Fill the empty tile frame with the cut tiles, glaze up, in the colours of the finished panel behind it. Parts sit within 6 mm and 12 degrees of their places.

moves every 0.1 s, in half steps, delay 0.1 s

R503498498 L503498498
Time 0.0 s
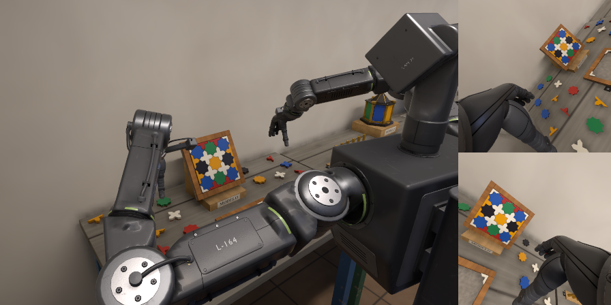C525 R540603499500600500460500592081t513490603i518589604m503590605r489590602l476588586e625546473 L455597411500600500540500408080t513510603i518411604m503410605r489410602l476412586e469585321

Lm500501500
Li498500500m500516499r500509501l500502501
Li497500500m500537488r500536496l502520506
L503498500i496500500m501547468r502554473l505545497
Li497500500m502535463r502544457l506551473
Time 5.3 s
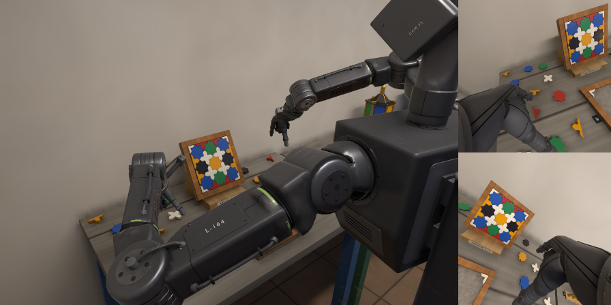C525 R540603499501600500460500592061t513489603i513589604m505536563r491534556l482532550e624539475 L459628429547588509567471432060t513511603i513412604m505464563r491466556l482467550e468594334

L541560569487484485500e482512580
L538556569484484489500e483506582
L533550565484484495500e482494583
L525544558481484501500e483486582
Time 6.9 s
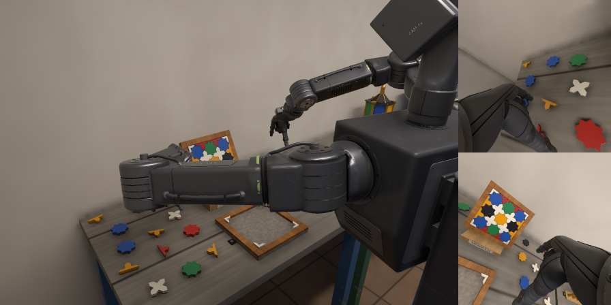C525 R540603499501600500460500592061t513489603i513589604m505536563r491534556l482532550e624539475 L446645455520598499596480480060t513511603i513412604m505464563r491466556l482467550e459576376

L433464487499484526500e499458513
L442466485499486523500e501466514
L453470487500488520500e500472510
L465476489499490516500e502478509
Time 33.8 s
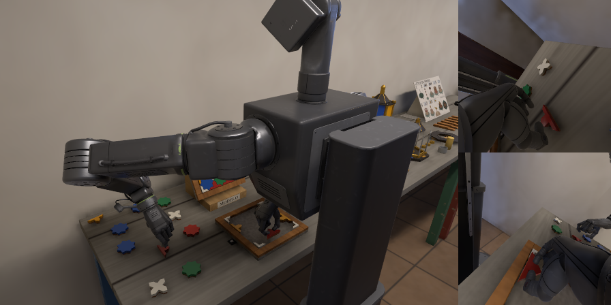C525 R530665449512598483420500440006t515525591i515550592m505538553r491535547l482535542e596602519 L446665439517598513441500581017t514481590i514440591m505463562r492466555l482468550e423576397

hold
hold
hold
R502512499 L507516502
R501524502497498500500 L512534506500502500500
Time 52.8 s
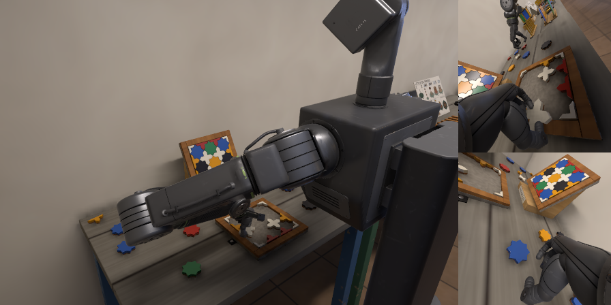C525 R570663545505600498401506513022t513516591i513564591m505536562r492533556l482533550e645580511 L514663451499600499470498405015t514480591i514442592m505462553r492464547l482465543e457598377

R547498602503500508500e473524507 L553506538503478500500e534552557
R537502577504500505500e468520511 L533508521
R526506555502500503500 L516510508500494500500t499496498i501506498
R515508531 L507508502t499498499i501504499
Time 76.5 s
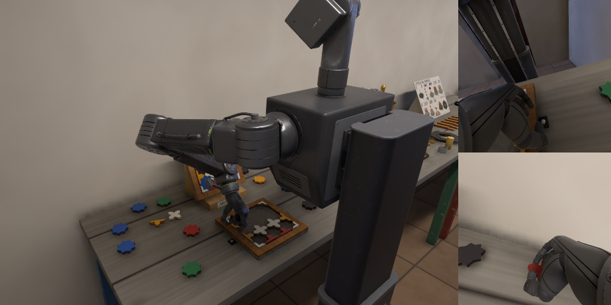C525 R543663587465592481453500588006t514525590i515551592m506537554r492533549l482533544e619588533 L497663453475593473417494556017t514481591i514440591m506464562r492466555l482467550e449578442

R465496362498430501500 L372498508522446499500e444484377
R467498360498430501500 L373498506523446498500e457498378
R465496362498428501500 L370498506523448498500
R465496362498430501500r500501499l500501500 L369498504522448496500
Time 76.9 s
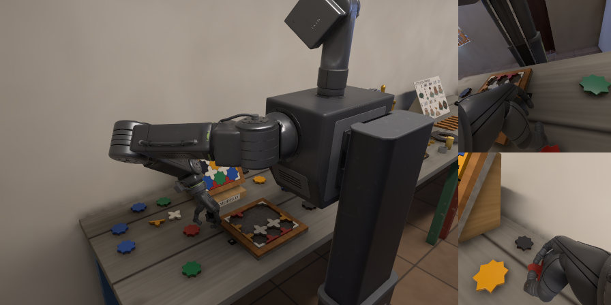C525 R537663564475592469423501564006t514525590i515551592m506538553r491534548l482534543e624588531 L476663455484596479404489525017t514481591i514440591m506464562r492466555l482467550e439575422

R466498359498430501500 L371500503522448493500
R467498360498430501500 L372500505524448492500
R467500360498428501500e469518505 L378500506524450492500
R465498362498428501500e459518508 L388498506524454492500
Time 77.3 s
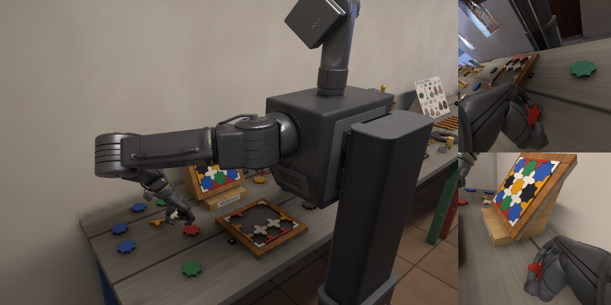C525 R532663541489592461404501528006t514525590i515551592m506538553r491535547l482535543e623591530 L454663457493599488400493494017t514481591i514440591m506464562r492466555l482467550e436576405

R465498362498430501500e450520510 L406502504520462493500
R467498360498430501500e442522508 L431506504515472494500
R467498360498430501500 L456510500510482497500
R467498360500430500500 L477510499
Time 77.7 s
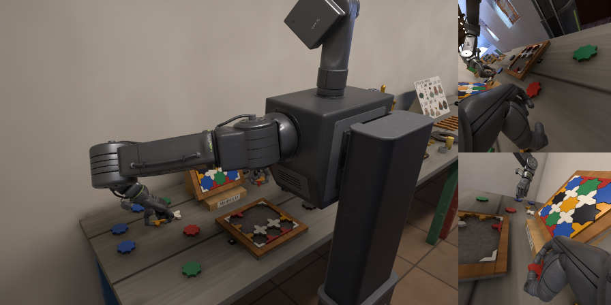C525 R526663515507592460401500483006t514525590i515551592m506538553r491535547l482535543e614595532 L438664458500600499404500471017t514481591i514440591m506464562r492466555l482467550e436579398

R469498367500434500500 L490508500503496500500
R473498379500440500500
R478500399497450500500
R483504423498462501500
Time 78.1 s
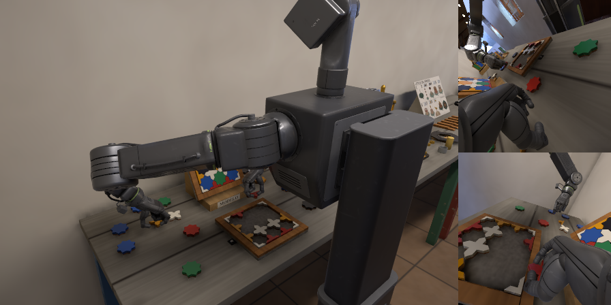C525 R522663497519592465412501452006t514525590i515551592m506538553r491535547l482535543e604598532 L436666458500600500405500469017t514481591i514440591m506464562r492466555l482467550e436580398

R490506450500476500500
R496508471500486500500
R501508487
hold
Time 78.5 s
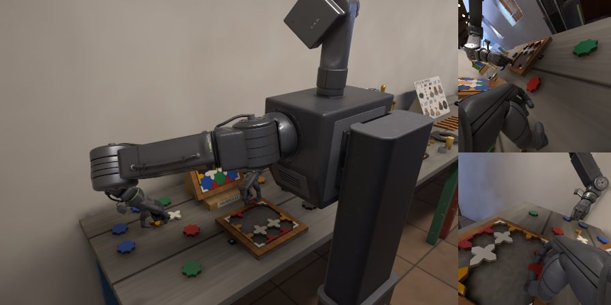C525 R520664488525591468420501440006t514525590i515551592m506538553r491535547l482535543e596601531 L436666458500600500405500469017t514481591i514440591m506464562r492466555l482467550e436580398

R503502498
hold
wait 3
R504500502 L506498501
R505500504 L506496501
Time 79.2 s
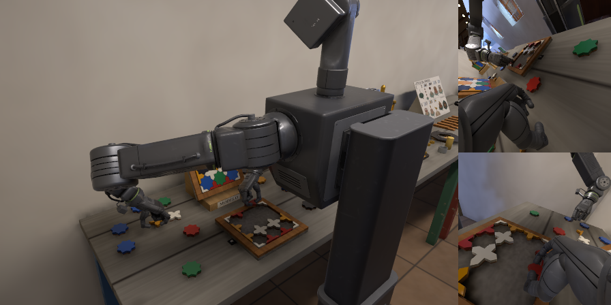C525 R520665488525591468420500440006t514525590i515551592m506538553r491535547l482535543e595602531 L437666458500600500405500469017t514481591i514440591m506464562r492466555l482467550e436580398

hold
hold
hold
R502502499
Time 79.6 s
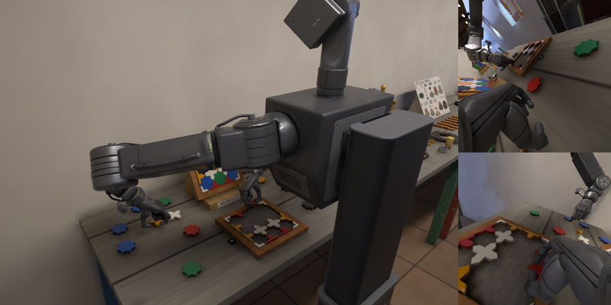C525 R520665488525591468420500440006t514525590i515551592m506538553r491535547l482535543e596602531 L437665458500600500405500469017t514481591i514440591m506464562r492466555l482467550e436579398

R503512500500498500500e493500500
R503524500
R504530502
R503530500
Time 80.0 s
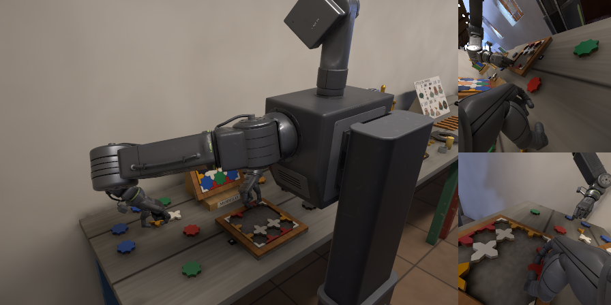C525 R520667489525591468421500439006t514525590i515551592m506538553r491535547l482535543e595602531 L437665458500600500405500469017t514481591i514440591m506464562r492466555l482467550e436579398

R503524500
R502516499
R502508499501500502500
hold
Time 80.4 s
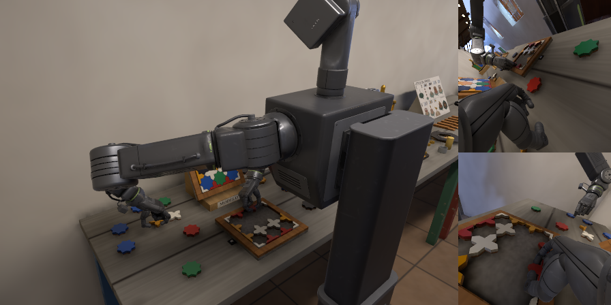C525 R520671489525591468421500439006t514525590i515551592m506538553r491535547l482535543e594604529 L437665458500600500405500469017t514481591i514440591m506464562r492466555l482467550e436579398

hold
hold
Rt501503499i501496498r500501500
Rt501500500i500499500r500500499
Rt500499500i500501500r500499500
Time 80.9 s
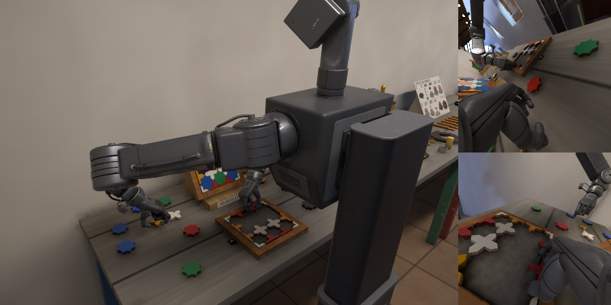C525 R520672489525592468421500439006t514525590i515551591m506538553r491535547l482535543e594604529 L437665458500600500405500469017t514481591i514440591m506464562r492466555l482467550e436579398

Rt499498500i499502500r500499500
Rt499497500i500503500
Rt500497500i500503500
Rt499492500i499509500m500499503r500500502l500500501
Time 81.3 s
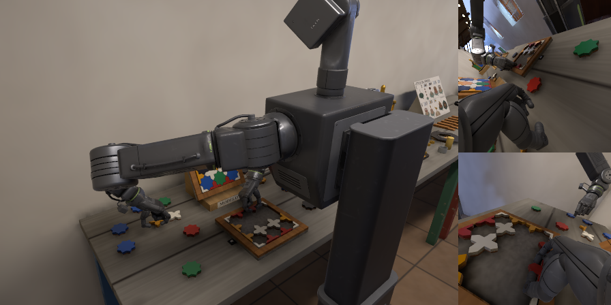C525 R520672489525592468421500439010t514523590i515553592m506538553r492534547l482535543e594604529 L437665458500600500405500469017t514481591i514440591m506464562r492466555l482467550e436579398

Rt499491501i498511500m500499506r500500504l500498504
Rt499494500m500499506l500499503
Rt499497500m500500505
Rm500500504r500500502l501499503
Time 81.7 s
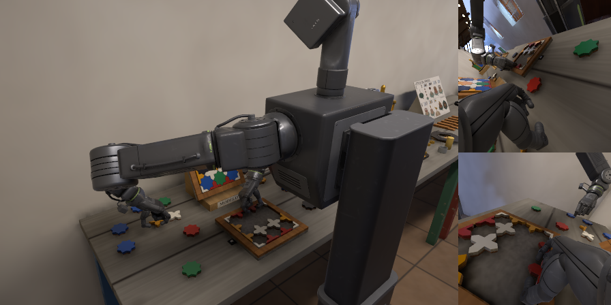C525 R520672489525592468421500439023t514514591i513564592m506536558r492534551l482533546e594604529 L437665458500600500405500469017t514481591i514440591m506464562r492466555l482467550e436579398

hold
R503492500r500500502l501499503 L502494503499496498500
R503480500t499499499r500500502 L500488507499488498500
R505464506500502500500 L496484515496478495500
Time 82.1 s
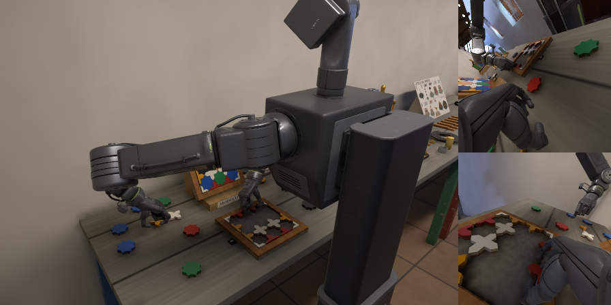C525 R520671489525592468421500439024t513514591i513565592m506536562r492534553l482532549e595604530 L437665459500600500405500468017t514481591i514440591m506464562r492466555l482467550e436579398

R511454519502508499500t501500500r500500502 L493488525495466494500
R522458541506516498500 L491494532493454490500e501502512
R535472564510524497500 L490498540492444489500e500504517
R545486588513532498500t500501500 L488498544489440488500e501504519
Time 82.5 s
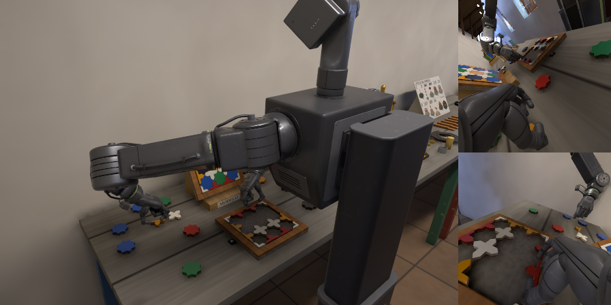C525 R522665492524592469418501442025t514513590i513565592m506536562r492534555l482532550e598600531 L436664462504600497412502453017t514481591i514440591m506464562r492466555l482467550e436579398

R553494602516538498500 L486498545489438488500e501504519
R559498613519542499500 L486498542487440489500
R560498615522544499500 L488498538488444491500
R561498617522546499500 L491500532488454494500e503510508
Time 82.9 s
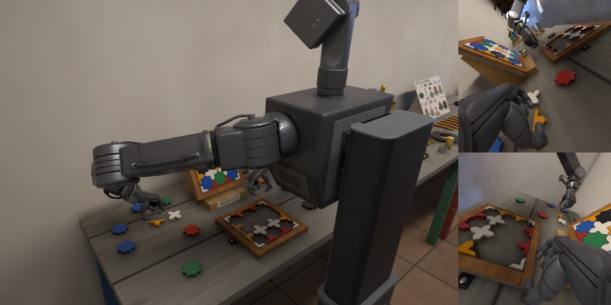C525 R529663508519594472408507461024t514514590i513565592m506536562r492534555l482532550e611594533 L434664469513599493434503425017t514481591i514440591m506464562r492466555l482467550e436580401

R561498617521546502500 L492504523492464496500e502512509
R561498617522544503500 L496510515495476496500
R561498617522544503500e558466487 L499510508
R561500617524544505500 L501508504
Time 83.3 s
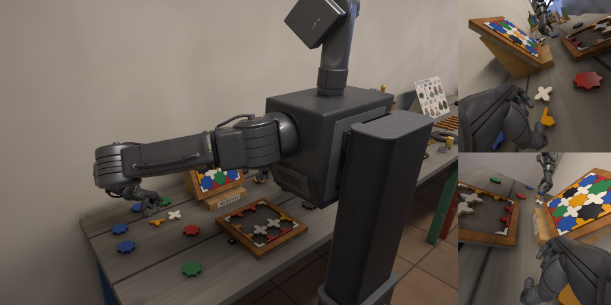C525 R539663528512597480401509487024t514514590i513565592m506536562r492534555l482532550e624588531 L432664474518598491453500412017t514481591i514440591m506464562r492466555l482467550e436581402

R561500617525544507500
R558498609523540508500
R553498600520536507500
R543500582518530507500
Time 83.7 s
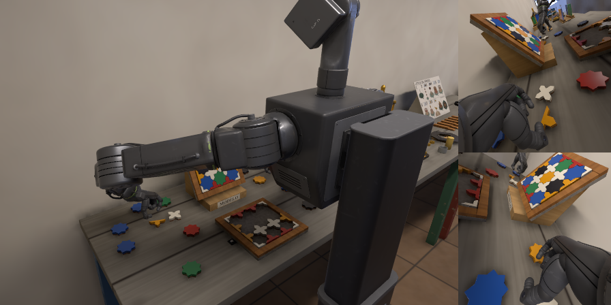C525 R549664548505599491401506514024t514514590i513565592m506536562r492534555l482532550e632584528 L432666475519598491455501411017t514481591i514440591m506464562r492466555l482467550e437582403

R533508562514524505500
R522512541510516503500
R513512521
R504508509504504502500 L500498497
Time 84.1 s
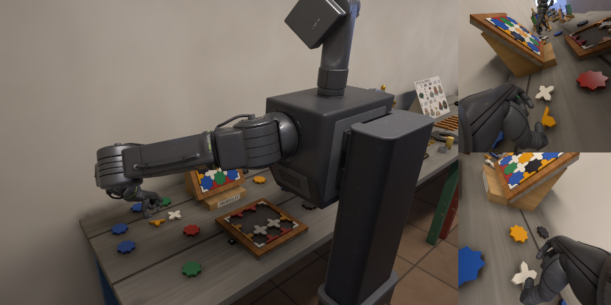C525 R555665561501600498404501529024t514514590i513565592m506536562r492534555l482532550e635583527 L432666475519598491455501411017t514481591i514440591m506464562r492466555l482467550e437582403

hold
R502500499
hold
hold
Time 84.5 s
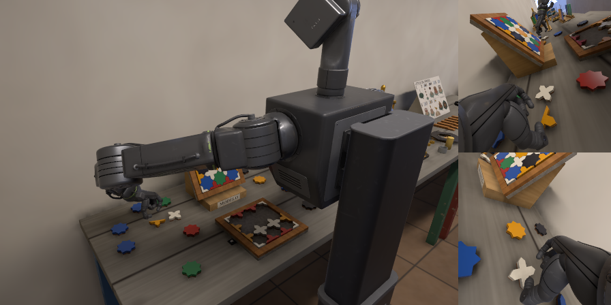C525 R556666562500600500405500531024t514514590i513565592m506536562r492534555l482532550e635584526 L432665475519598491455501411017t514481591i514440591m506464562r492466555l482467550e437582403

hold
hold
R498498497 L500500497
hold
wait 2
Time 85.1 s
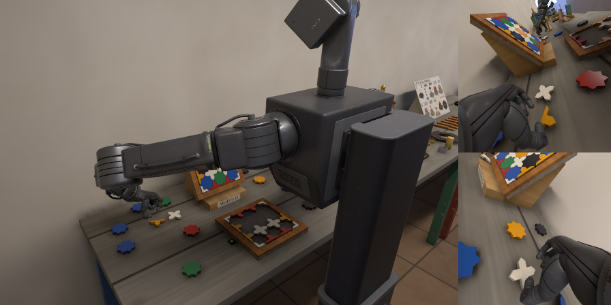C525 R555666562500600500405500531024t514514590i513565592m506536562r492534555l482532550e635584526 L432666474519598491455501411017t514481591i514440591m506464562r492466555l482467550e437582403

hold
L500498497498490501500
L500498497498480501500
L502498496498464501500
L504498495498452501500
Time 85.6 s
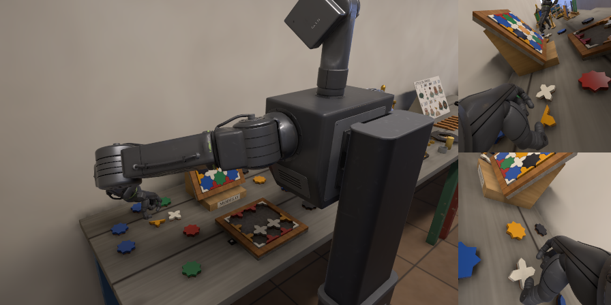C525 R555666562500600500405500531024t514514590i513565592m506536562r492534555l482532550e635584526 L432666474519598491461499408017t514481591i514440591m506464562r492466555l482467550e437582402

L502498493497440502500
L504496495494432502500
L504496495493428500500e494448495
R502500499 L504496495492428499500e493436520
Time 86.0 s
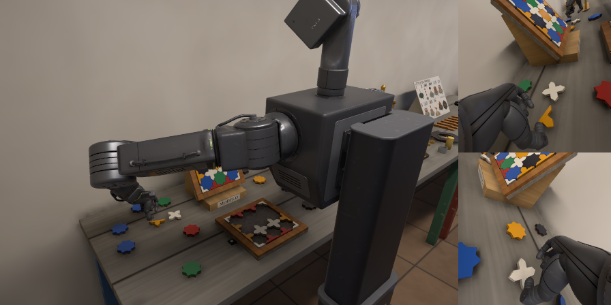C525 R555666562500600500405500531024t514514590i513565592m506536562r492534555l482532550e635584526 L432666474520598495495496400017t514481591i514440591m506464562r492466555l482467550e436577397

L505496496494442499500e494430542
Re500502500 L506496495496458498500e497446540
Re497500500 L505496496498470497500e500474517
L506498495498474497500
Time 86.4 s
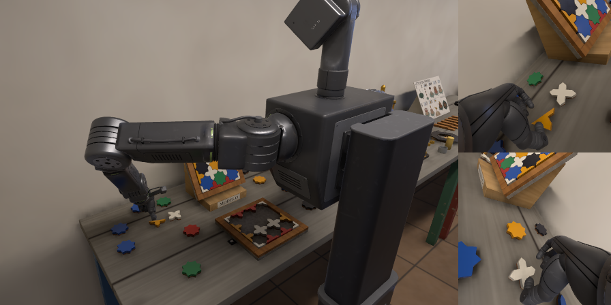C525 R555666562500600500405500531024t514514590i513565592m506536562r492534555l482532550e635584526 L433665473522598498527492404017t514481591i514440591m506464562r492466555l482467550e435567401

L504498495499474498500
L501498494498472501500
L498498494498458501500
L501498494497442500500
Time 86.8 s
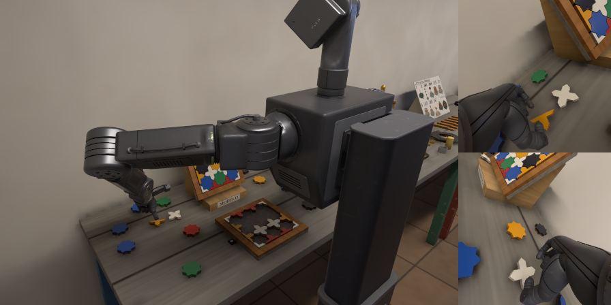C525 R555666562500600500405500531024t514514590i513565592m506536562r492534555l482532550e635584526 L433665473523597500541491409017t514481591i514440591m506464562r492466555l482467550e435570396

L500498493500430500500
L500496493502424503500
L501498494504422505500
L504498495505420506500
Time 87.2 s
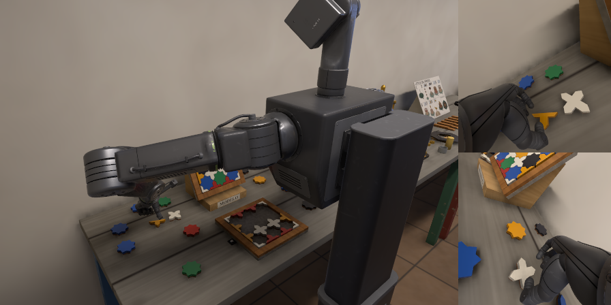C525 R555666562500600500405500531024t514514590i513565592m506536562r492534555l482532550e635584526 L434665472521597508573490432017t514481591i514440591m506464562r492466555l482467550e436578390

L505500494505420506500e504530522
L507500492506422508500e502526533
L508500494504422509500e501522549
L508500494503422510500e503524558
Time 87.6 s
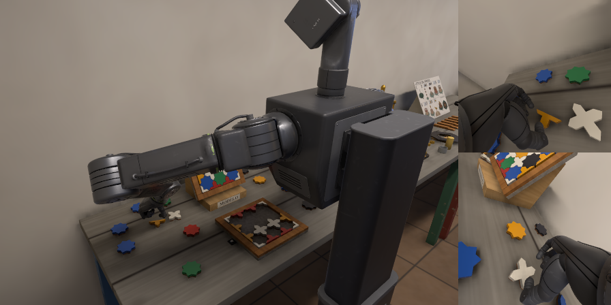C525 R555666562500600500405500531024t514514590i513565592m506536562r492534555l482532550e635584526 L434665471511598518596494472017t514481591i514440591m506464562r492466555l482467550e437583391

L508500494500426510500e504524559
L509502496499434508500e501502572
L508502497499448506500e498478578
L503500498498464504500e496458575
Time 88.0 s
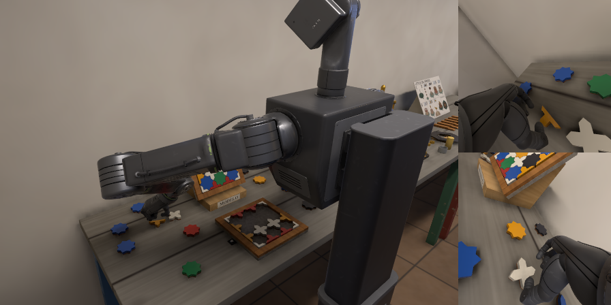C525 R555666562500600500405500531024t514514590i513565592m506536562r492534555l482532550e635584526 L435666471498598521599499513017t514481591i514440591m506464562r492466555l482467550e438587401

L500498497498478501500
L498498497498488501500
L499498496
hold
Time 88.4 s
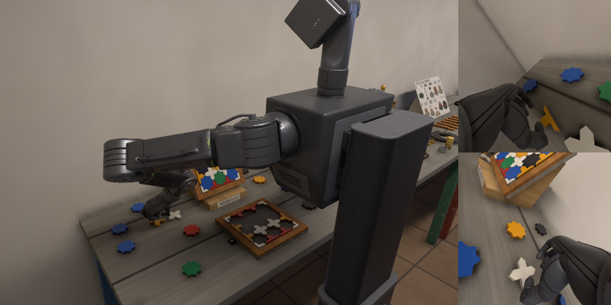C525 R555666562500600500405500531024t514514590i513565592m506536562r492534555l482532550e635584526 L435666471494598520597501526017t514481591i514440591m506464562r492466555l482467550e437582410

hold
hold
L498516504500498500500e503506515
L496534508e507514522
L498542507500498497500e509520526
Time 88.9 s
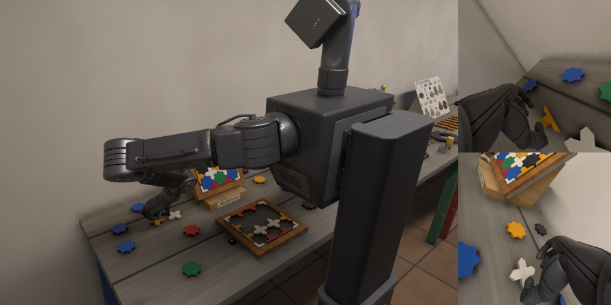C525 R555666562500600500405500531024t514514590i513565592m506536562r492534555l482532550e635584526 L435667471494598520596501527017t514481591i514440591m506464562r492466555l482467550e438582412

L499540506
L501532502
L500522500
hold
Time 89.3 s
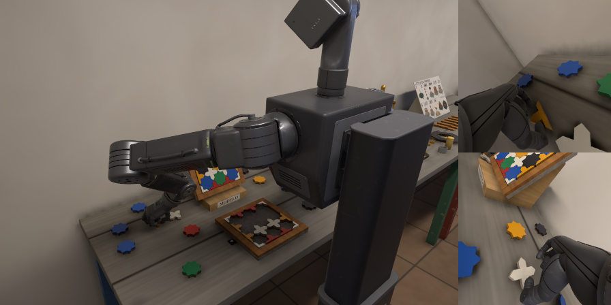C525 R555666562500600500405500531024t514514590i513565592m506536562r492534555l482532550e635584526 L434673472495598520596500527017t514481591i514440591m506464562r492466555l482467550e439585414

L500504497
hold
hold
Lt500497499i500502500
Lt500495500i500505501
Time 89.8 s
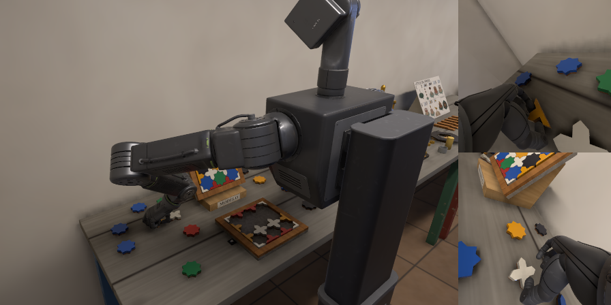C525 R555666562500600500405500531024t514514590i513565592m506536562r492534555l482532550e635584526 L434675472495598520596500527017t514481591i514440591m506464562r492466555l482467550e439586414

hold
Li500505500
Li501506500
Lt501498500i501506500
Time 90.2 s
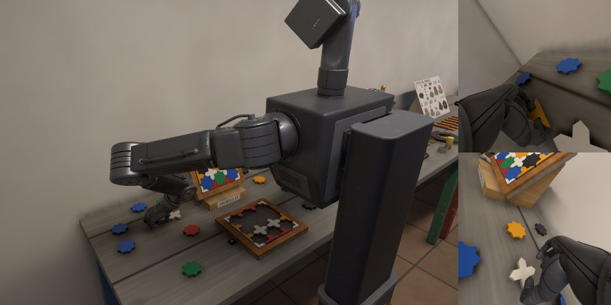C525 R555666562500600500405500531024t514514590i513565592m506536562r492534555l482532550e635584526 L434675472495598520596500527009t514477591i514446592m506464562r492466555l482467550e439586414

Lt501498500i501505500
Lt500501499i500501499
Lt500498498i501503498
Lt500495498i501505497m500500498r500500497l500500498
